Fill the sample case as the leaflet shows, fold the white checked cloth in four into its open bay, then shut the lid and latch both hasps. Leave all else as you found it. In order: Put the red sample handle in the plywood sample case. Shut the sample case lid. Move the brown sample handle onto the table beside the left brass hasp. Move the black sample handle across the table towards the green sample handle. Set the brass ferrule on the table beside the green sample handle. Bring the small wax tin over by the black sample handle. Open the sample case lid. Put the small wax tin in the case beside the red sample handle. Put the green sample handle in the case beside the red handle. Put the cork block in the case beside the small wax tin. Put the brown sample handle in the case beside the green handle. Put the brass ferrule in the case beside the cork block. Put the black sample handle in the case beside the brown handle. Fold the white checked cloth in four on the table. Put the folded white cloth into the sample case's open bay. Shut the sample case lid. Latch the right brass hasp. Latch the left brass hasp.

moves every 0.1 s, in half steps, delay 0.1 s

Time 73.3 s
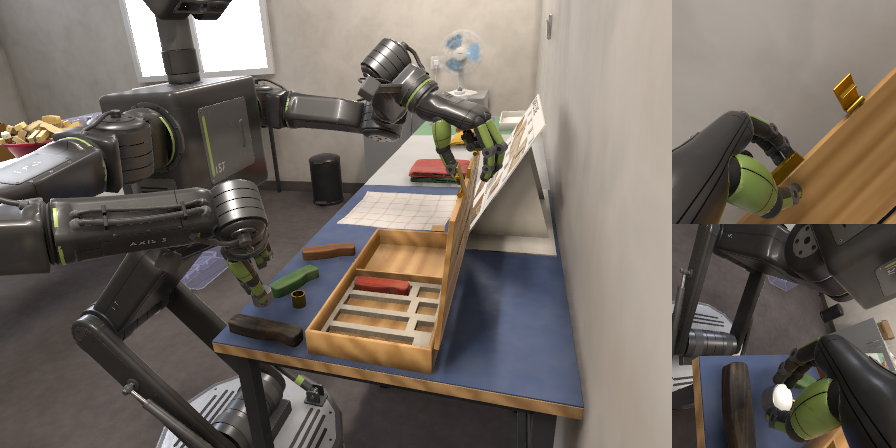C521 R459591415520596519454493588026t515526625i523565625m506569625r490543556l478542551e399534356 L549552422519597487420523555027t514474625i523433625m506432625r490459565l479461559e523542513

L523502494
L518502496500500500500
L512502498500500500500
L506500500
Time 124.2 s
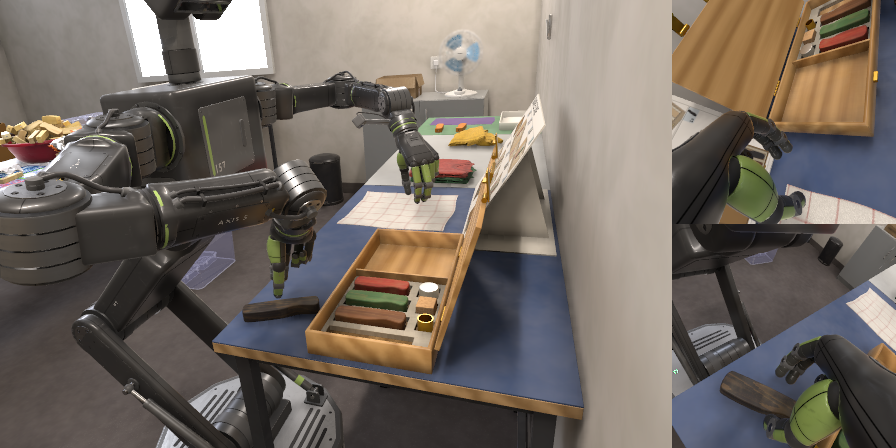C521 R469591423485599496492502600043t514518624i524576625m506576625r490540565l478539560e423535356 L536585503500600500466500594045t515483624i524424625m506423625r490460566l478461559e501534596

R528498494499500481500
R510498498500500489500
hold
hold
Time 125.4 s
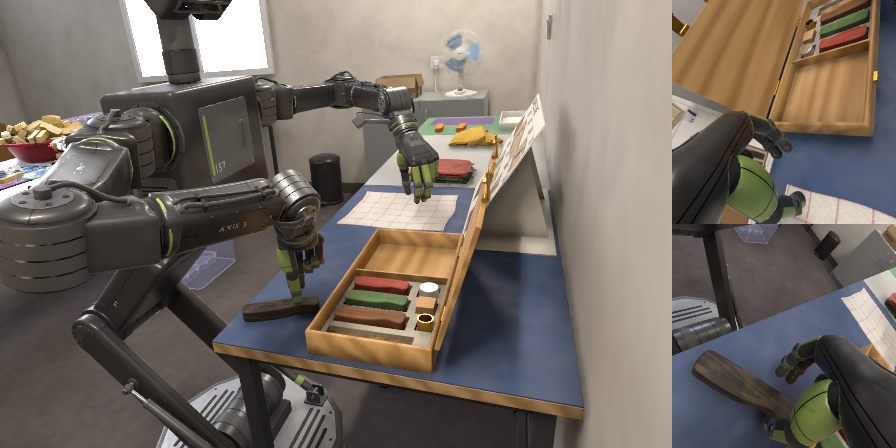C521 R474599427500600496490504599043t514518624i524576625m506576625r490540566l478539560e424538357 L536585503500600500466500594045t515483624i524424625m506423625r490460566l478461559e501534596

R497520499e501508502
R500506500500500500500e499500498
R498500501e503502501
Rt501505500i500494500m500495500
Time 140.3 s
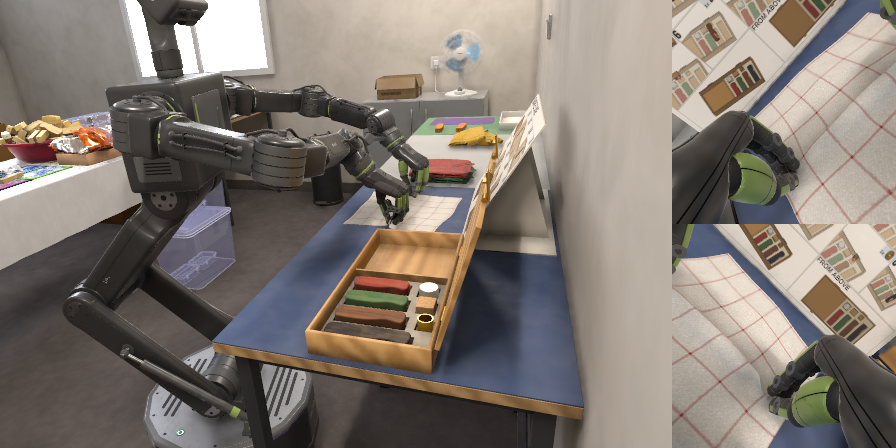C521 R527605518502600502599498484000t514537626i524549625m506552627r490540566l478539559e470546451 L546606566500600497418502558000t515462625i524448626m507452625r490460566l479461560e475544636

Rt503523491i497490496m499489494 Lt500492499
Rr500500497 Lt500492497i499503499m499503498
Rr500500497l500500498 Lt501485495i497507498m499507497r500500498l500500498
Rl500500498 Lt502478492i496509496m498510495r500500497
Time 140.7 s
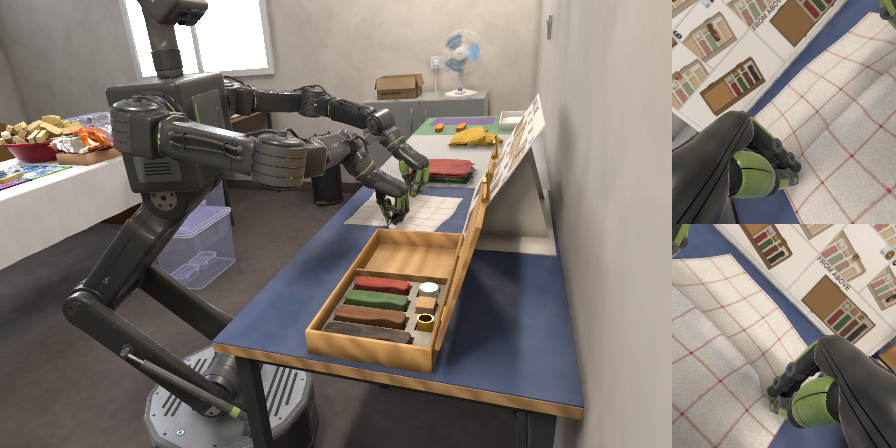C521 R527605518502600502599498484000t514537625i524549625m506552626r490540562l479540556e470546451 L546606567500600497418502558000t515459626i525452625m506452626r490460566l479461560e475544636

Rr500500497l501501498 Lt502478492i496510496l501500497
Rr500501497l501501498 Lr500500497
Rl500501498 L498502498r500500497l501499498
Rr500501498l500500498 Lr500500497l501500498
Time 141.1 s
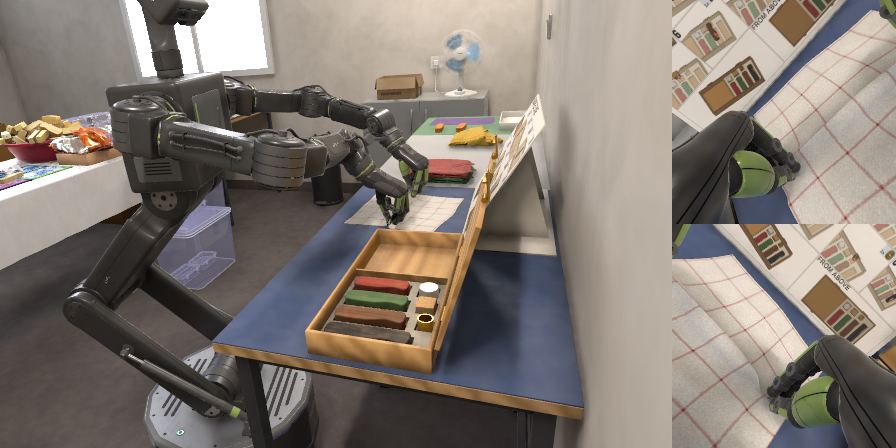C521 R527605518502600502599498484000t514537625i524548625m506552626r490540559l479541553e470546451 L546606567500600497418502558000t514454624i524451625m503455625r490460562l479461556e475544636

Rr500501498l500500498 Lr500500497l500500498
Rl500501498 Ll500500498
Rr499501499 Lt502486495i498508497m502504497
Rr499501499 Lt501503499i501495500m503491500r500500502l500500502
Rr499501499 Lt501517501i502478502m503475502r500499505l500500503
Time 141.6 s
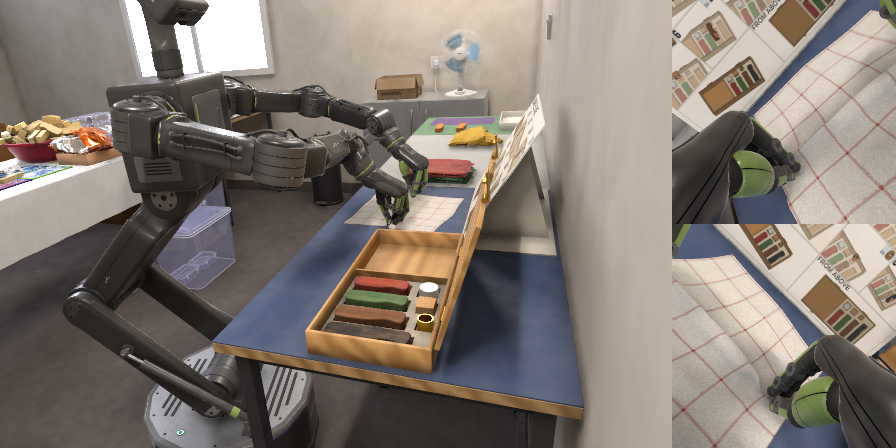C521 R527605518502600502599498484000t514537625i524548625m506552626r490542556l478542551e470546451 L546606567500600497418502558000t515454624i524451625m504455625r490460559l479460554e475544636

Rr500501499 Lt501522500i499475500m501475501l500501503
Lt500526500i500479498m501482500r500500504l500500502
Lt500521499i498480496m501490499l500500502
Lt499517499i499490498
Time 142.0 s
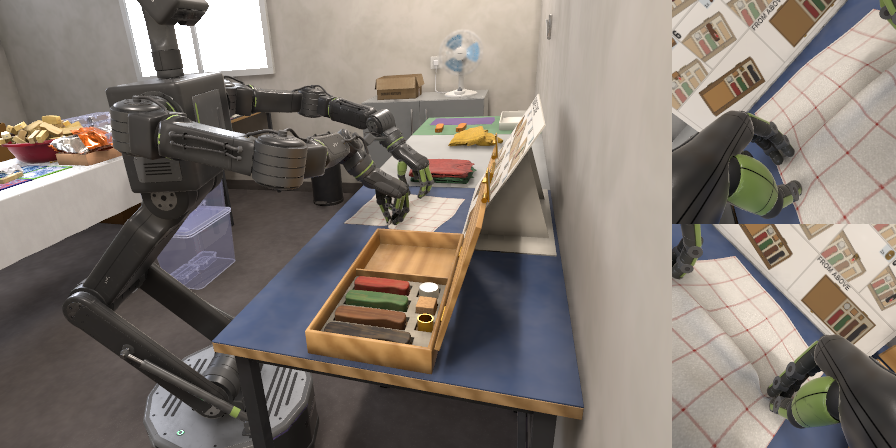C521 R527605518502600502599498484000t514538625i524548625m506552626r490543556l478542551e470546451 L546606566500600497418502558032t515475624i524428625m506429625r490460565l478461557e475544636

Lt500512499i500498500r500500501l500500502
Li501503502
Lt500501501i500500502
Lt500490501i500501501m499502500r500500499l501500499
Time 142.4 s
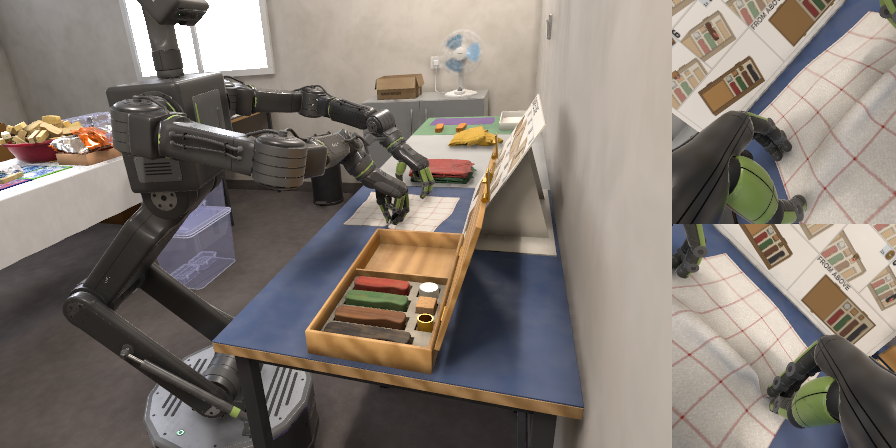C521 R527605518502600502599498484000t514538625i524548625m506552626r490543556l478542551e470546451 L546606567500600497418501558048t515487623i524423625m507426625r490460566l478460559e475544636

Lt501482499i499504499m499505499r500500497l501500497
Lt501479497i499507499m500507498
Lm500506498r500500497l501500497
L500496498t500495500i500503500m500504500r500500497
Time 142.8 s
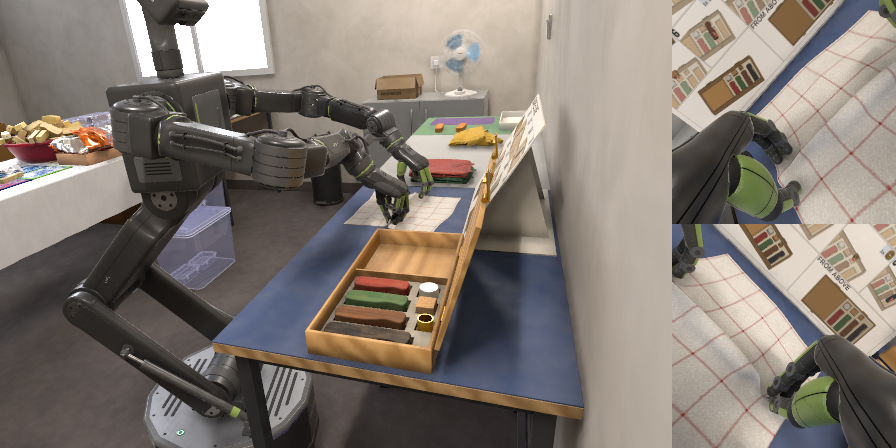C521 R527605518502600502599498484000t514538625i524548625m506552626r490543556l478542551e470546451 L546606567500600497418501558025t516469622i523427625m506431623r491460563l479460557e475544636

L498490498t499514503i501497501m500493502r500500502l500501502
L498488500i501496501r499499504
hold
Li500499500r500500502l500500502
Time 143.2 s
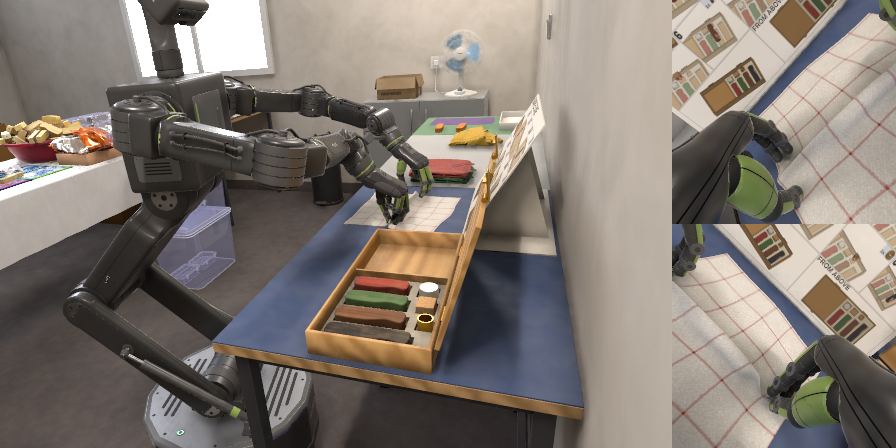C521 R527605518502600502599498484000t514538625i524548625m506552626r490543556l478542551e470546451 L546605567500600497418501558038t515479624i524425625m506426625r490460565l479461558e475544637

hold
hold
L497500494
L493506491
L493510491
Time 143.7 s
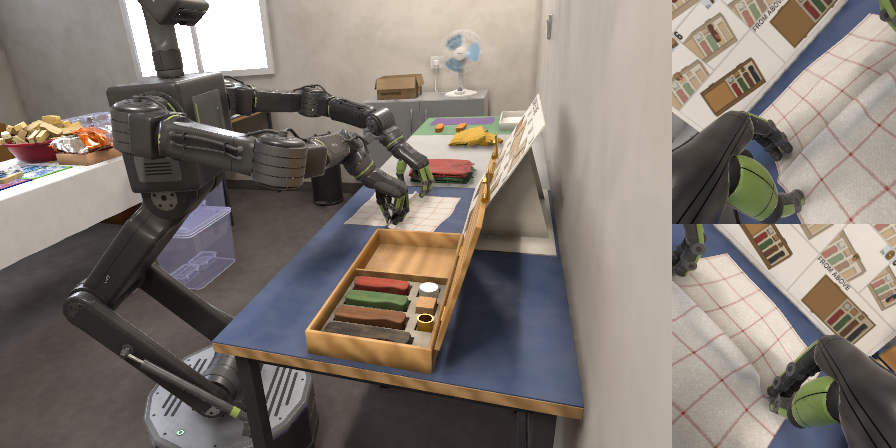C521 R527605518502600502599498484000t514538625i524548625m506552626r490543556l478542551e470546451 L545606566500600497418502558041t515481624i524425625m506425625r490460566l479461560e475544636

L495508495
hold
Lt502500500
Lt503500500
hold
Lt504500501
hold
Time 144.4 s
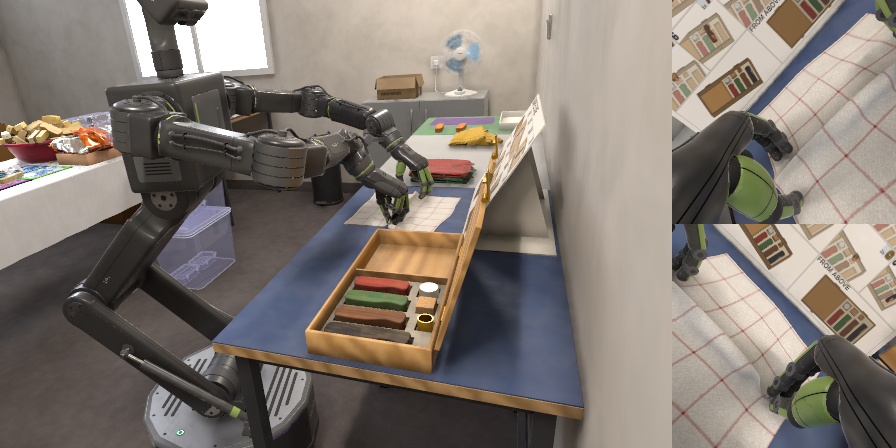C521 R527605518502600502599498484000t515538625i524548625m506552626r490543556l478542551e470546451 L545606566500600497418501558042t513482624i524425625m506425625r490460566l479461560e475545636

Lt504500501
hold
Lt504500500
L496506497t502495500i500505500m500504500
hold
L496504499t501495500i500505500m500504500
L498504498t501495500i500505500m500504500
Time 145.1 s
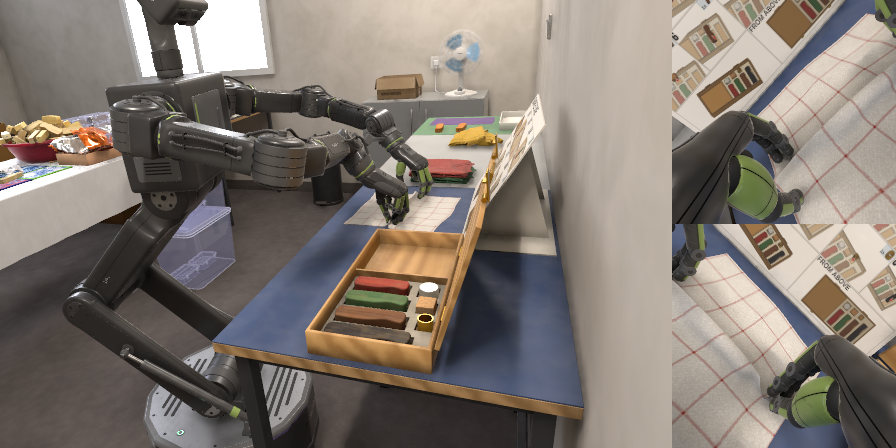C521 R527605518502600502599498484000t515538625i524548625m506552626r490543556l478542551e470546451 L545606565500600498418501558036t514480624i524429625m506429625r490460566l479461560e476544636

Lt501495500i500505500m500504500
Lt501495500i500505500m500504500
Lt501494500i500505500m500504500
Lt501494500i500505500m500504500
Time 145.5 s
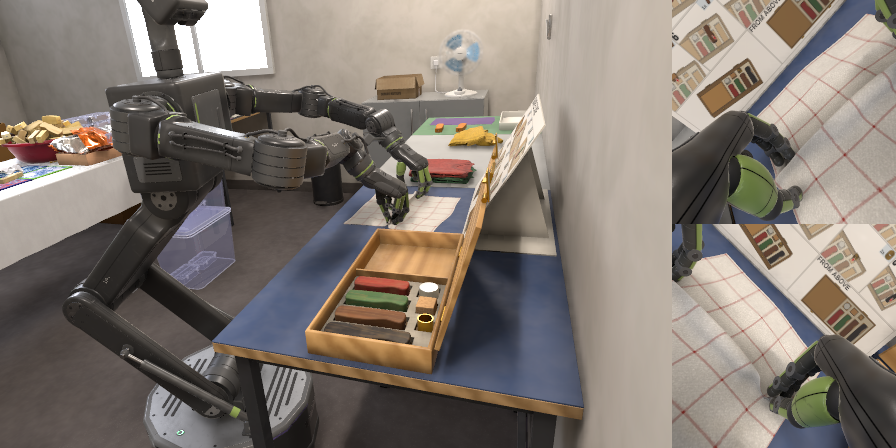C521 R527605518502600502599498484000t515538625i524548625m506552626r490543556l478542551e470546451 L545606565500600497418501558027t514476625i524435625m506433625r490460566l479461560e475544636

Lt501494500i500505500m500504500
Lt501494500i500505500m500504500
Lt501494500i500506500m500504501
Lt501494500i500506500m500504501
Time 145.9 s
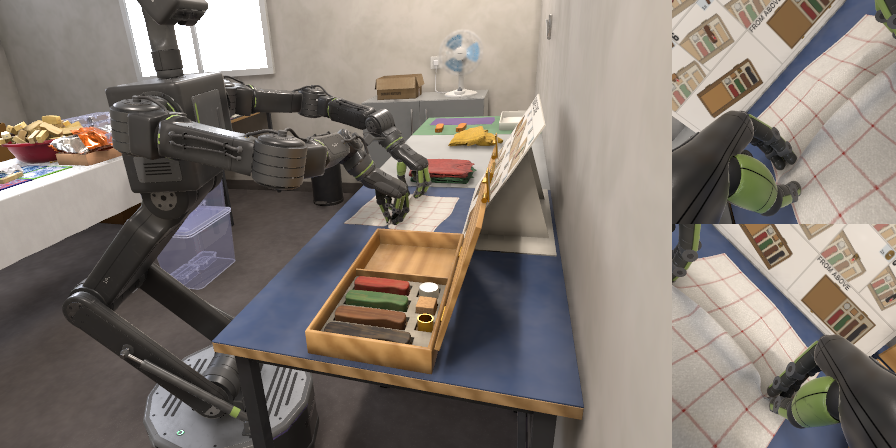C521 R527605518502600502599498484000t515538625i524548625m506552626r490543556l478542551e470546451 L545606565500600497418501558016t514471625i524441626m506438625r490460566l479461560e475544636

Lt501493500i500506500m500505500
Lt501493499i500506499m500506499
Lt501493499i500506499m500506499
Lt500493499i500506499m500505500
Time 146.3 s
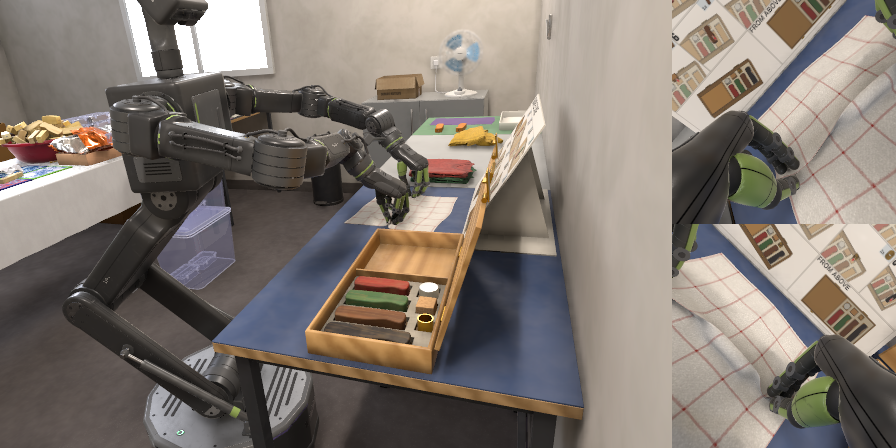C521 R527605518502600502599498484000t515538625i524548625m506552626r490543556l478542551e470546451 L545606565500600497418502558004t515465625i524448626m506444625r490460566l479461560e475544636

Lt500499500m500505500
Li499504499m500506500
L496504501m500507499
Lt500492498i499503499m500503498
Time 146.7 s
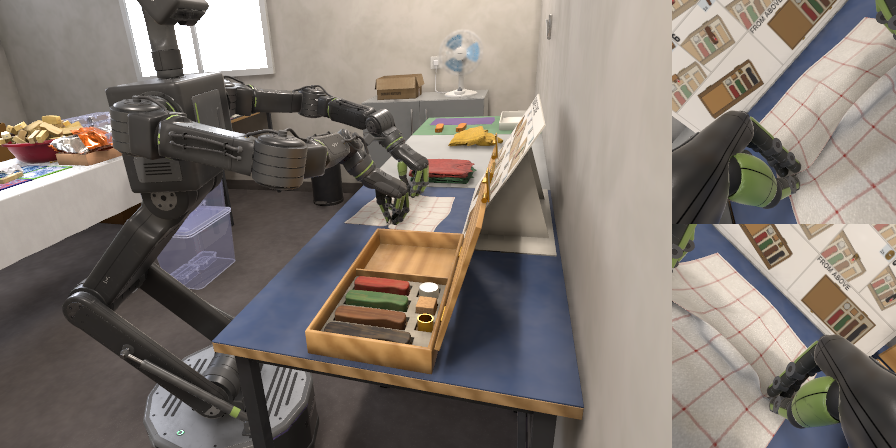C521 R527605518502600502599498484000t515538625i524548625m506552626r490543556l478542551e470546451 L545606565500600497418502558001t515466625i524451625m507448627r490460566l479461560e475544636

Lt501484496i498506498m499505497r500500498l500499498
Lt502478493i497508497m499508495r500500497l501500497
Lt502478492i497509496m499509495l501500497
Lr500500497l501500497
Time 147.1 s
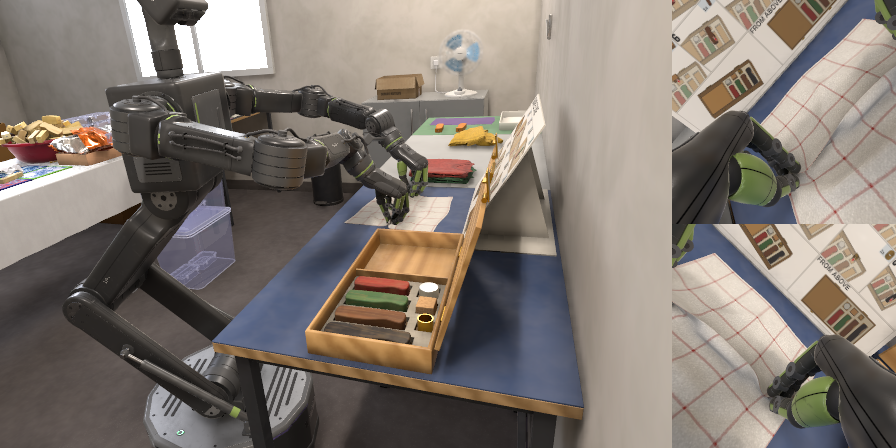C521 R527605518502600502599498484000t515538625i524548625m506552626r490543556l478542551e470546451 L545606565500600497418502558000t515464625i524452625m507448626r490460564l479461557e475544636

Lm499510495r500500497
Ll500500498
Lr500500497l500500498
Ll500500498
Lr499500497l500499498
Lm497509495r499499498
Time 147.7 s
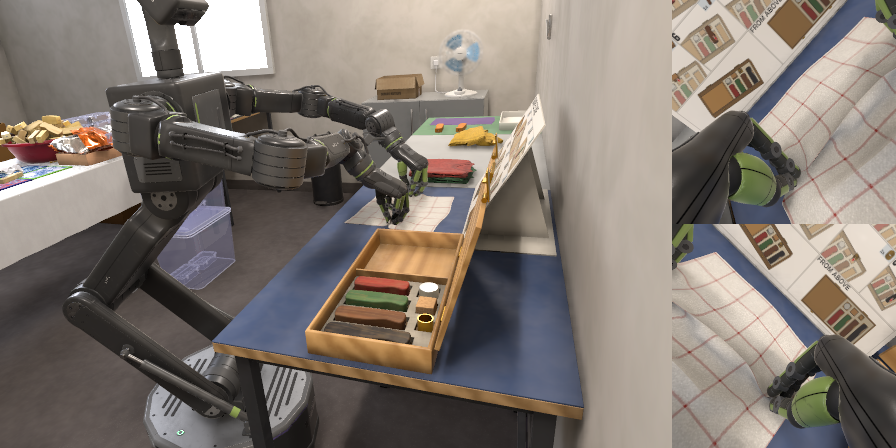C521 R527605518502600502599498484000t514538625i524548625m506552626r490543556l478542551e470546451 L545606565500600497418502558000t513462624i523458622m508449626r491460559l479461553e475545636

L498498498500500500500l500499499
Lr500499499l500499499
Lr500499499
Ll500499499
L498498498r500499499
Lr500499499
hold
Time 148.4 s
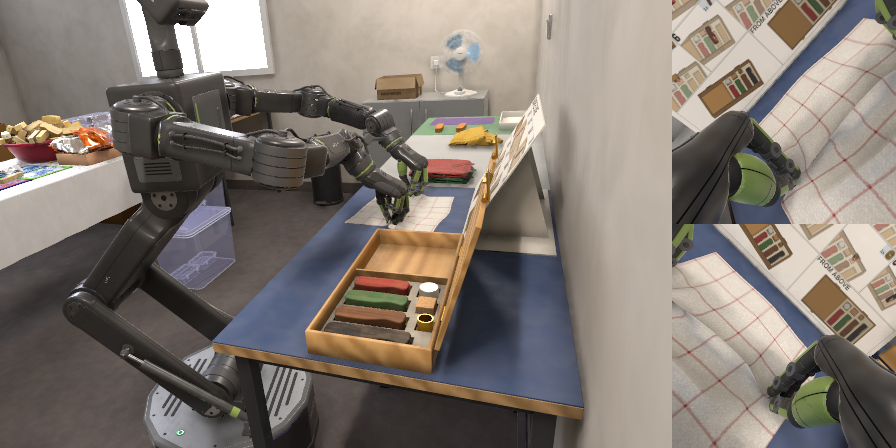C521 R527605518502600502599498484000t514538625i524548625m506552626r490543556l478542551e470546451 L545606565500600497418502558000t513461624i522459622m506448626r490458557l478458551e475544636

Lr500499499
hold
Lt504485494i500499500m500507496r500499500l500500501
Lt503499498i502489503m501494499r500500503l501501503
Lt502516501i503474504m501481500r500502509l501502507
Lt502522501i502469503m500482500r500501506l500502505
Li500474500m500482500r500501503
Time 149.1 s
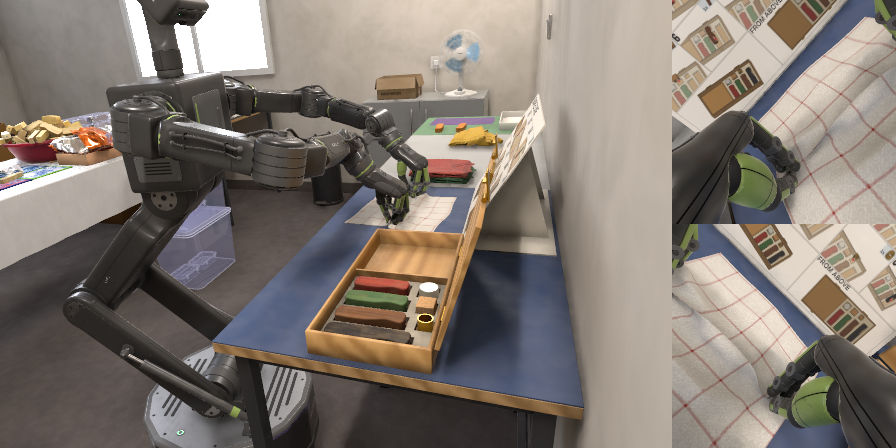C521 R527605518502600502599498484000t514538625i524548625m506552626r490543556l478542551e470546451 L545606565500600497418502558012t515468624i525444626m507437625r490459562l479460556e475544636

Lt500509500i498481497m500491500r500500502l500500502
Li498489498
Li500498500m500499500
Li501503501r500501501l501500501
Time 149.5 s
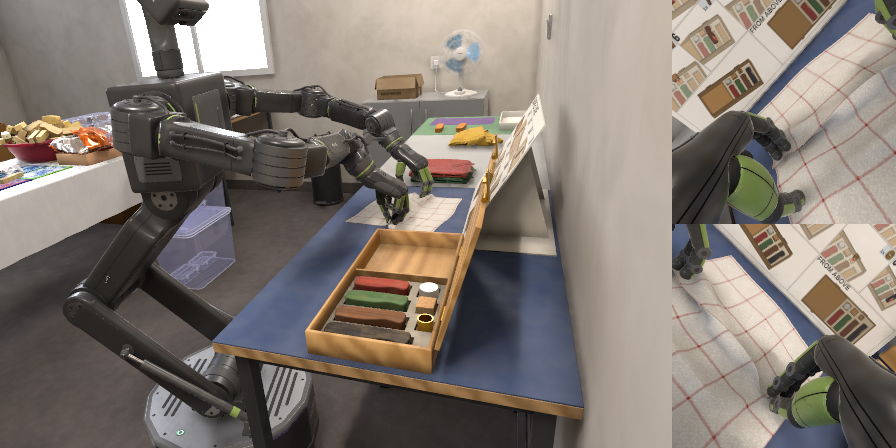C521 R527605518502600502599498484000t514538625i524548625m506552626r490543556l478542551e470546451 L545606565500600497418502558044t515482625i523420624m506424625r490459564l478461558e475544636

Lr500501501
L498496498i500503500r500501501
L498494500
L498492500
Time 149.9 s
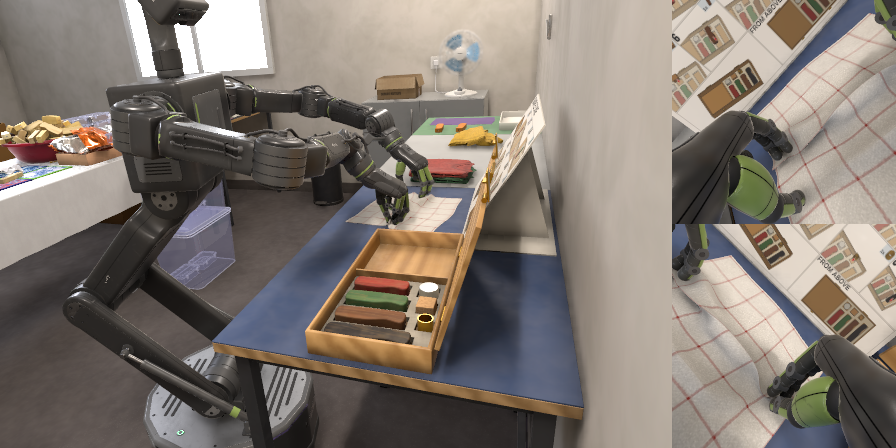C521 R527605518502600502599498484000t514538625i524548625m506552626r490543556l478542551e470546451 L545606565500600497418502558042t515482625i524424625m506424625r490460566l479461559e475544636

hold
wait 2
L500500500
L503506506500500502500
L503508508
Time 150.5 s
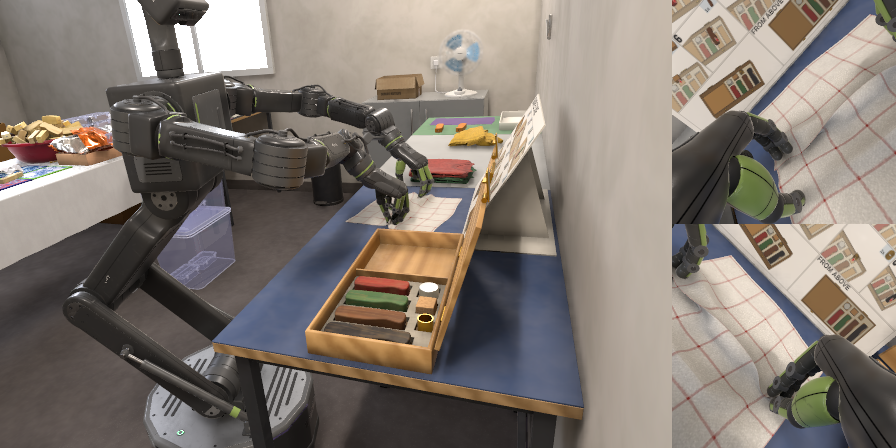C521 R527605518502600502599498484000t515538625i524548625m506552626r490543556l478542551e470546451 L545605566500600497418502558042t515482625i524425625m506424625r490460566l479461559e475544637

L505508507
L503510508
L501508506
hold
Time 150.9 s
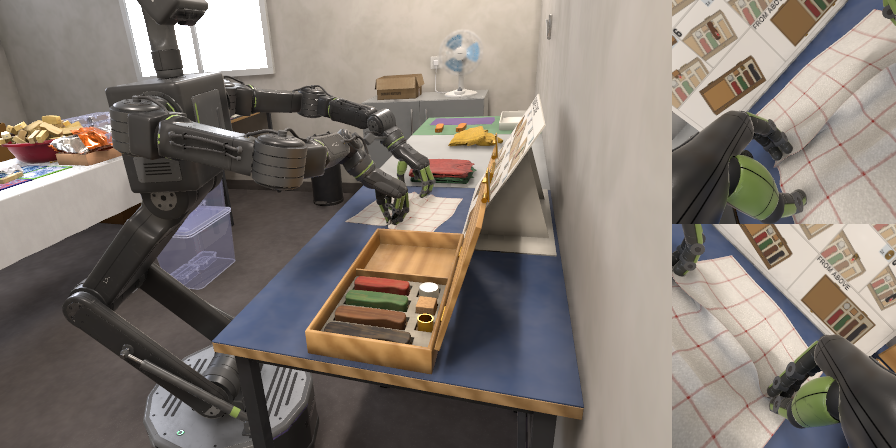C521 R527605518502600502599498484000t515538625i524548625m506552626r490543556l478542551e470546451 L546606567499600497418501558042t517482625i524425625m506424625r490460566l479461559e475545636

L498506502t497500499
hold
Lt497500500
L498504502t497500500
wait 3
Lt498501501
hold
Lt499497500i500504500m500505500
Lt500495500
